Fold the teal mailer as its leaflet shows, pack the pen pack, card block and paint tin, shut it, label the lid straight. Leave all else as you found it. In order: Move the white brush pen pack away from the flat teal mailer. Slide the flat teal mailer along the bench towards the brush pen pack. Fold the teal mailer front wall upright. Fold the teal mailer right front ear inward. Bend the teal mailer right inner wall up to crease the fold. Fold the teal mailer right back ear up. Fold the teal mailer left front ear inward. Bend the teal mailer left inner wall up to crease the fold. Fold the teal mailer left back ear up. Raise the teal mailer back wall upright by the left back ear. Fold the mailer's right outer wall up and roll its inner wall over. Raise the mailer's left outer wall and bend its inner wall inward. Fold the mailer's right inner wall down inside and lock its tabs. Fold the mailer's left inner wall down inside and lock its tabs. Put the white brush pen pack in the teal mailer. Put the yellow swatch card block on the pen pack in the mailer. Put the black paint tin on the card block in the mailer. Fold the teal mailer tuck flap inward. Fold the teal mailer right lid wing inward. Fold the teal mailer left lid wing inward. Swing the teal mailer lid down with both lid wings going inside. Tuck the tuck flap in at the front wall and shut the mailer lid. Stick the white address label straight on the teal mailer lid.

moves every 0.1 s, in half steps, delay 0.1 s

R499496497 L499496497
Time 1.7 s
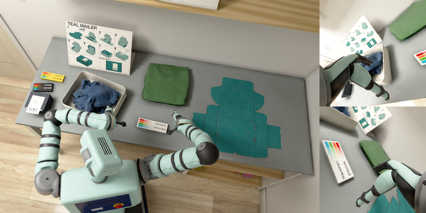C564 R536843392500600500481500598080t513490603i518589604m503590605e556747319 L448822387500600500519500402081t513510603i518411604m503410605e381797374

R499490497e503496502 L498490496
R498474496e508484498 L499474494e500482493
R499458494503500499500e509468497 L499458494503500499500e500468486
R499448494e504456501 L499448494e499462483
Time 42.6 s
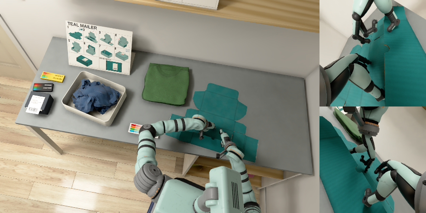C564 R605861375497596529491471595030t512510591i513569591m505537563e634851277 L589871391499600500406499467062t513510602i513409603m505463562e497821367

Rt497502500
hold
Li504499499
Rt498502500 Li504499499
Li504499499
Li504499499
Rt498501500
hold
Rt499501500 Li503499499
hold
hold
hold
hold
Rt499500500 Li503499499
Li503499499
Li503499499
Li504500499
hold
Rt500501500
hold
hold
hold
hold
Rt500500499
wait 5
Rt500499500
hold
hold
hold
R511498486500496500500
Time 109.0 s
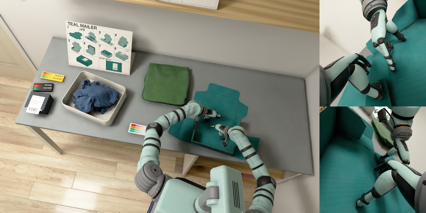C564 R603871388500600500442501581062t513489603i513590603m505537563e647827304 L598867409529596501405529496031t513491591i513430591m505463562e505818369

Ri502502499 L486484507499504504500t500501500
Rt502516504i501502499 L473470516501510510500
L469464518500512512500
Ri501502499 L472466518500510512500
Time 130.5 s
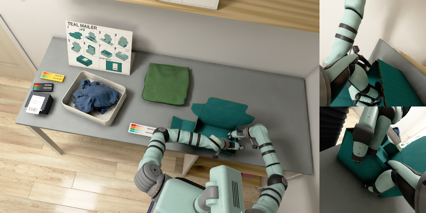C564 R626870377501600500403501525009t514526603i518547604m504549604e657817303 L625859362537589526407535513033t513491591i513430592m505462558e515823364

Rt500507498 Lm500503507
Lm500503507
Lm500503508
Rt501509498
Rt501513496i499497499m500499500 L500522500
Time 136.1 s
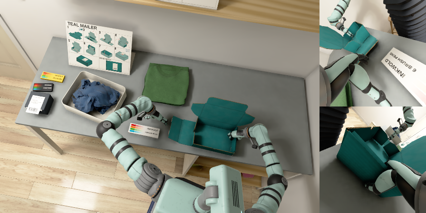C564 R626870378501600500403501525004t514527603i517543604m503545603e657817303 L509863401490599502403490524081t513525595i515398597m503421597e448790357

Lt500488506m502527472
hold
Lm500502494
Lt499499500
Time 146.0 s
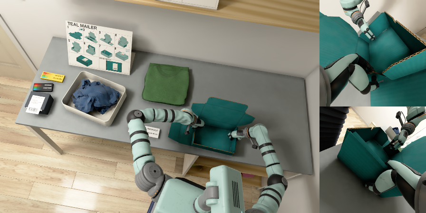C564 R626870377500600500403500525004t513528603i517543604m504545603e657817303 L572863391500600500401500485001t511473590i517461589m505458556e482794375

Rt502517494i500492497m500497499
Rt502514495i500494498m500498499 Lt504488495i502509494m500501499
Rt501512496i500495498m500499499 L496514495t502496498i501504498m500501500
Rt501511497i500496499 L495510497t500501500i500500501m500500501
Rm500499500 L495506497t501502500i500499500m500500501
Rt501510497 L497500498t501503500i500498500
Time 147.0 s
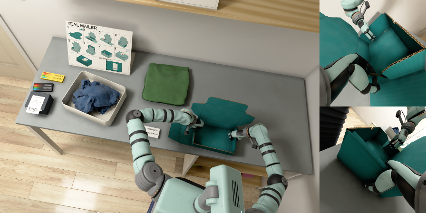C564 R626870378501600500403501525005t514527604i517543604m504545604e657817303 L571861391500600500401500484009t511479590i516456590m505459557e481794375

L505428496t501513505i498482501m500502502
L514430490502502497500t501510504i498485500m500501501
L539454473509508489500m500502503
L566480454515512484500t500501499
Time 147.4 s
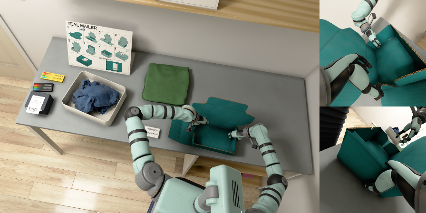C564 R626870378501600500403501525005t514527604i517543604m504545604e657817303 L574847389503600502401503485033t512493595i513434591m505461560e479786376

L578496446519512481500t501498497i500498500
L582500444519514479500t500497496
L580502443519514479500
L580502443520514477500t500499499
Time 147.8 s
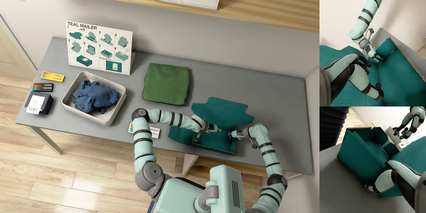C564 R626870378501600500403501525005t514527604i517543604m504545604e657817303 L592846378518597515402518497033t513492592i513430591m505464562e488793377

L581504445519512479500
L582508448516510482500
L579514459513508484500
L573520469508506491500
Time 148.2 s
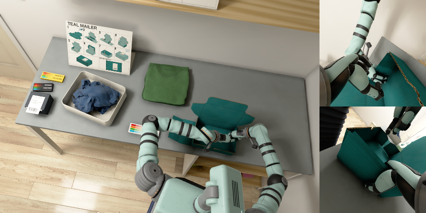C564 R626870378501600500403501525005t514527604i517543604m504545604e657817303 L610847367533591525406532509032t513491591i513430591m505464562e501807374

L562524478
L549528487
L527532491501500498500
L507530497
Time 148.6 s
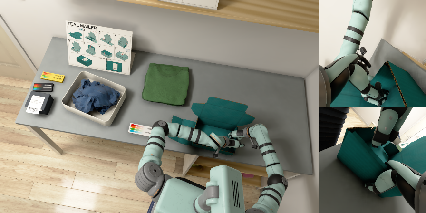C564 R626870378500600500403500525005t514527604i517543604m504545604e657817303 L623853362536590527407534512032t513491591i513430591m505464562e513814370

L498518499
Ri500498500 L499506502
hold
hold
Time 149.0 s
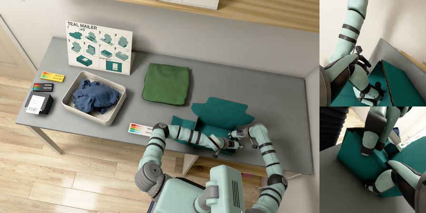C564 R626870378500600500403500525005t514527604i517543604m504545604e657817303 L623856363536589527407534512032t513491591i513430591m505464562e514817368

hold
hold
L498500499
hold
L498498499
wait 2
Rt501507498m499500500 L500506500
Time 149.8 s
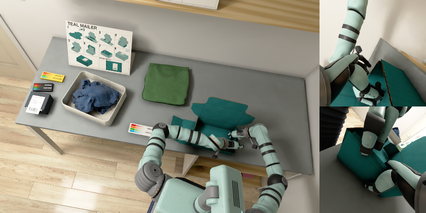C564 R626870378500600500403500525005t514527604i517543604m504545604e657817303 L623856362536589527407534512032t513491591i513430591m505464562e514817368

Rt500502500i500499500m499500500 L503512499
Rt500499500i500501500m500501500 L503512499
L503512499
L501514498
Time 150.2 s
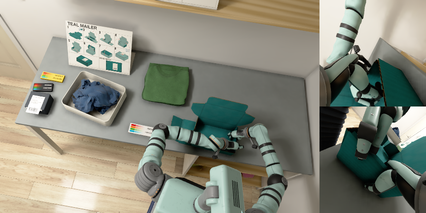C564 R626870378500600500403500525006t514525604i517543604m503546604e657817303 L623858362536589527407534512032t513491591i513430591m505463562e514819367

L500516500
Ri500502501 L500520500
Ri500503501 L501524498
Rm500502500 Lm500501502
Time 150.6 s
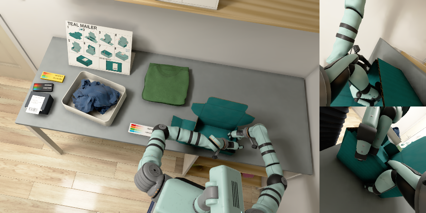C564 R626870378501600500403501525007t514524604i517542603m504546604e657817303 L623859362537589527407535512033t513491591i513430591m505462560e514819367

Rm500502501
Rt500502499i500504502 Lm500502503
Lm500502504
Rm501502501
Ri501505502 Lm500503505
Rt500502500
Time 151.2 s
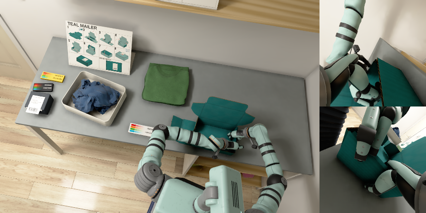C564 R626870378501600500403501525007t514524604i517543603m504546604e657817303 L624859362537589527407535512033t513491591i513430591m505461559e514819367

Rt501503500i501506503 Lm500503506
Rt499501501i501507503m499504502 Lm500503506
Rt499504499i500503501m499502501 Lm500503506
Lm500503506
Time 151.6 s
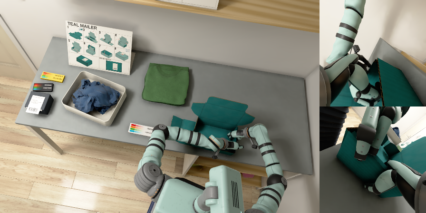C564 R626870378501600500403501525008t513525604i518543604m504547604e657817303 L623859362537589527407535512032t513491591i513430591m505463560e514819367

Rt500502500 Lm500503507
Rt500502500m500501501 L501520498t500502502i500497504m500503507
Rt501507498i500500501m500499500 L500496500t500507508i500491510e503488507
Rt501509497i500498500 L500470500499498502500t500510512i500487513m500502506
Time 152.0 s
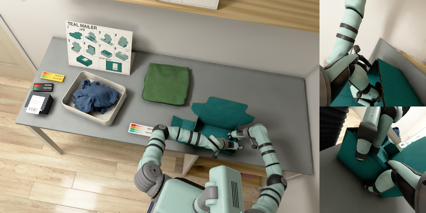C564 R626870378501600500403501525008t513525604i517543603m504547604e657817303 L623858362537589527407535512033t513492593i513428594m506465564e514819367

Rt501509497 L490450505496492502500t499514509i500488508m500502504
Rt500510497i500497499m500498500 L473444509492486505500t501513504i501493503m500499498
Rt500509498 L456458512487478506500t501507501i500496499m500498496
Rm500499500 L447472516483472508500t500503500
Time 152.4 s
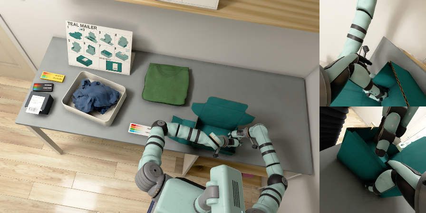C564 R626870378500600500403500525006t513526604i518543604m504546604e657817303 L619849364532591525406533502056t513508603i513413604m505466567e512814370

L443478518482470510500t500501500m500498498
L444480521482468510500m500498498
L445482519482468510500t500501500i500499500
L444482516482470510500e470480509
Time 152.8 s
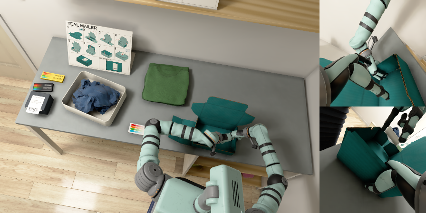C564 R626870378500600500403500525006t513526604i518543604m504545604e657817303 L606844368521596518406525476060t513510603i513412603m505464563e504813371

L446484517485468509500
L450488515486466507500
L455494514487466506500
L458498513490464505500
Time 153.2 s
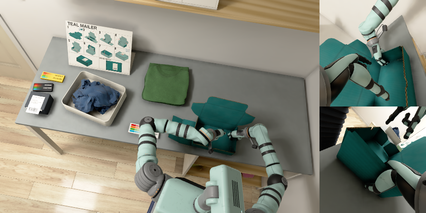C564 R626870378500600500403500525006t513526604i518543604m504545604e657817303 L594841371513599511414516451061t513511603i513411604m505463562e497810373

L462500511492464505500
L465502510494464506500
L466504511495464504500
L468506508496464502500
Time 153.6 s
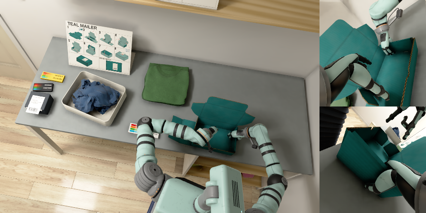C564 R626870378500600500403500525006t513526604i518543604m504545604e657817303 L585842374507599507431510429061t513511603i513411604m505463562e494810373

Rt501510497 L470508506496464502500
L472508506498462503500
L472508506498462503500
L474510507499464502500
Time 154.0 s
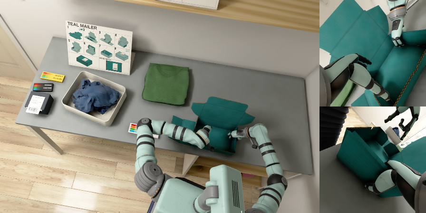C564 R626870378500600500403500525005t513526604i518543604m504545604e657817303 L578844375504600506454508412061t513511603i513411604m505463562e494812372

L474510507499464502500e506504499
L472510506499464502500
L472510506499464502500
L475508505498466503500
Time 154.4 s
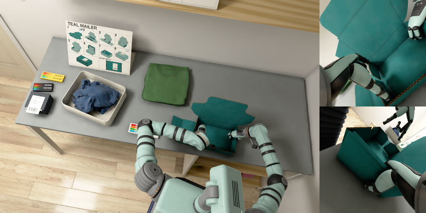C564 R626870378500600500403500525005t513526604i518543604m504545604e657817303 L572846377502600506480506402061t513511603i513411604m505463562e494813371

L485504505499478502500
hold
hold
hold
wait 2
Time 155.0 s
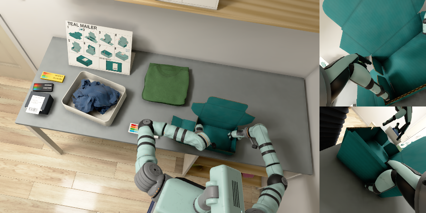C564 R626870378500600500403500525005t513526604i518543604m504545604e657817303 L569848378501600505493505400061t513511603i513411604m505463562e495814371

hold
Lt500504499i501495498m499498508
Lt500512494i503487493m498485525
Lt498516490i504484490m498451533
Lt498516489i504485489m499432520
Lt500510491i503490491m500445504
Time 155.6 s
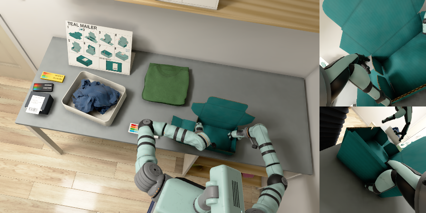C564 R626870378500600500403500525005t513526604i518543604m504545604e657817303 L569848378501600505493505400081t512523597i516398596m503435595e495814371

Li501494495
Lt501502497m500488495
Lm500494497
L498510499
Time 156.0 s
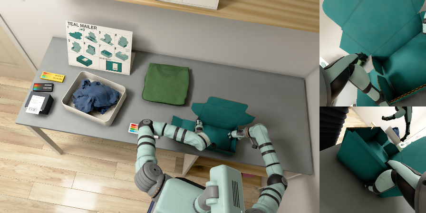C564 R626870378500600500403500525005t513526604i518543604m504545604e657817303 L569848378501600505493505400081t512531590i517390589m503391592e495814371

L496538502
L496550502
L497534501
Rt502510497m500501501 L500516500
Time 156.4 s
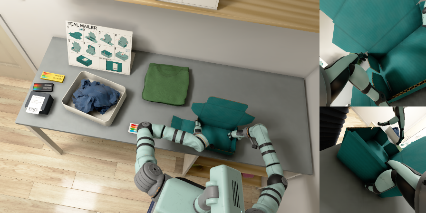C564 R626870378500600500403500525005t513526604i518543604m504545604e657817303 L568856378501600505493505400081t513531589i517389589m503389591e494818369

L501510498
L501508498
L500506500t501500500
L499506502502500501500
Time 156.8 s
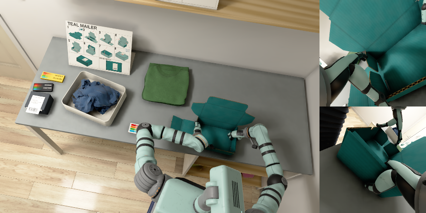C564 R626870378500600500403500525005t514526604i518543604m504545604e657817303 L568857378501600504493505400081t512531589i517389589m503389591e493819368

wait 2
Rt501506498i500498499
Rt500501500i500499500m500500501 Lt501500501
Rt500499500i500501500m500501500
Rt500499500i500502500m500502500 Li500501500
Rt500498499i500503500m500504500 Lt501499501
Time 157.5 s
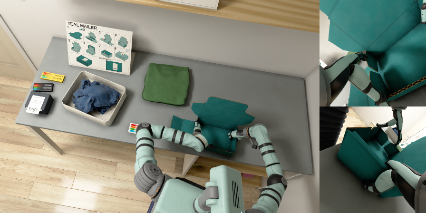C564 R626870378500600500403500525007t514524604i518543603m504545603e657817303 L568857378501600504493504400081t513532589i517389589m503389591e493819368

Rt500498500i500504501m500504501 Lt500499501
Rt500493500i500514502m500511501
Rt500494501i500518503m500513502
Rt500497500i500521503m500516502
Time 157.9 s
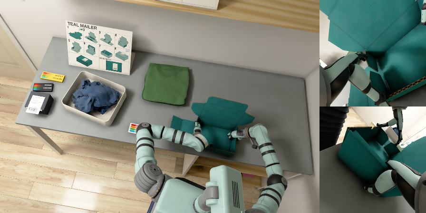C564 R627870377501600500403501525015t513520604i517546602m504550602e657817303 L568857378501600504493504400081t513531589i517390589m503389591e493819368

Rt499500500i500521503m499515503
Ri500519503m499513503
Ri500517502m499510502
R496506499i501515502m500508502
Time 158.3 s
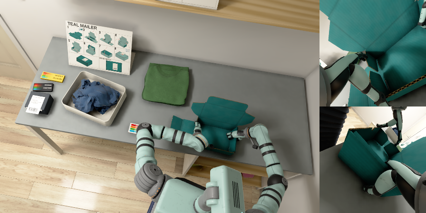C564 R627870377500600500403500525028t513519604i517558604m503562604e657817303 L568857378500600504493504400081t512531589i517390589m503389591e493819368

R494500501500498500500i501514502 Lt501500500
R494492501m500504502
R494486501i500505501m500500502
R497478501500498500500i500494500m500497501
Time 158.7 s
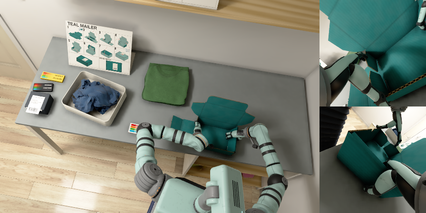C564 R626869378500600500403500524039t513519604i518572606m503569606e657817303 L568857378500600504493504400081t513531589i518390589m503389591e493819368

R497474501i500489499m500494500
R497478501i500489499m500493499
Rm500493499
R499496497i500495500m500494499
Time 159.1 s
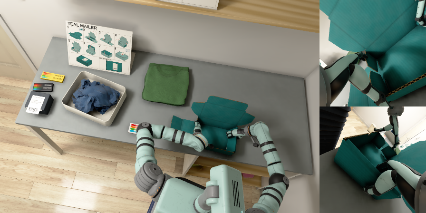C564 R626865378500600500403500523031t512519604i518563606m503564607e658815304 L568857378501600504493504400081t513531589i518390589m503389591e493819368

Rm500495499
Ri499496499
Rm500497498
hold
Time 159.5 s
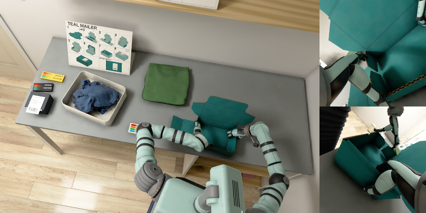C564 R626865378500600500403500523027t512519604i518559605m503560606e658815304 L568857378501600504493504400081t513531589i518390589m503389591e493819368

Li500502502m500503502
Ri500499500 Li500508507m500508507
Li500511509m500512509
Lt500498501i500503502m500502501
Ri501499500m500499500 Lt500495504i500497498m500497497
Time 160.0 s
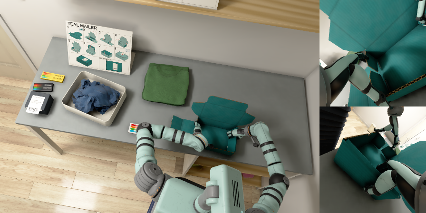C564 R626865378500600500403500523027t512519604i517559605m503559605e658815304 L568857378501600504493504400081t513531589i518397595m503396597e493819368

hold
Li500497498
Rm500499500 L498502499m500499499
L498500499i500500499
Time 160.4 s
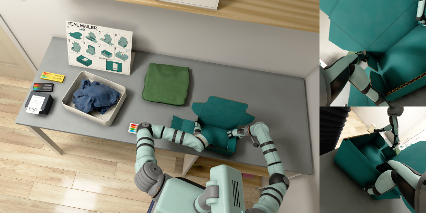C564 R626865378500600500403500523027t512519604i518559605m503559605e658815304 L568857378500600504493504400081t513529591i518394593m503393594e493819368

hold
L497498501
Ri499499500
Ri499500500m501500500 L498498499
hold
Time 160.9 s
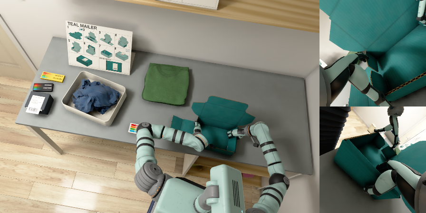C564 R626865378500600500403500523027t512519604i518559605m504559605e658815304 L568857378500600504493504400081t513529592i518394593m503393593e493819368

L498498499t499496503i500502501m500502501
hold
Rm499500500
Lt499496502i500501501m500501501
Lt499496502m500501501
